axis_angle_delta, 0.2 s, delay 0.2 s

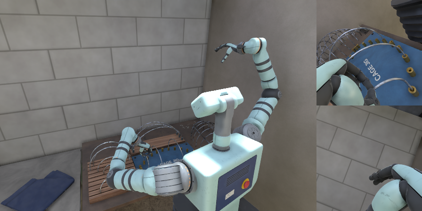R 378 -352 687, 62 35 -70, 78 -28 55, 81, tips 13 -10 103, 18 89 104, 3 90 105. L 468 112 79, -10 1 -100, 21 98 -2, 0, tips 15 -33 90, 16 -43 91, 6 -37 53. Base. Camera -331 513 827, 78 -48 -40, -53 -85 0

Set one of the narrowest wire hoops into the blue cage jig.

right position: 0.0 0.0 0.0; rotation: -0.90 -0.45 -0.01 0.1
left position: 0.0 0.0 -1.2; gripper: 0.0; thumb: 0.3 -1.8 -1.2; index: 0.4 1.7 -1.4; middle: 0.0 0.0 0.0
